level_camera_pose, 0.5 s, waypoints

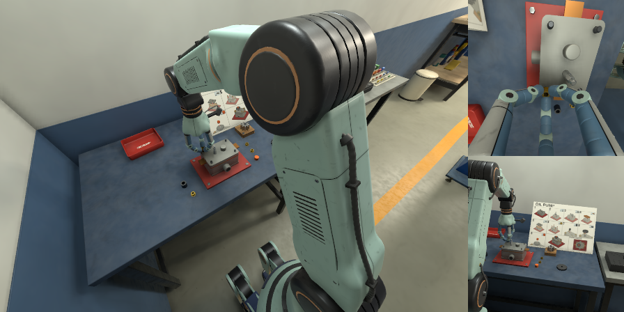R -116 454 434, 5 100 -1, 13 -2 -99, 9, tips 0 -13 146, 10 7 146, -10 6 146. Camera 554, 0 76 65, 100 0 0
R471614359505600499513498401009t500500500i500500500m500500500

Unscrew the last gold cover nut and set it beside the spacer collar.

R470609358505600498507498400000t500504498i491496495m508496495
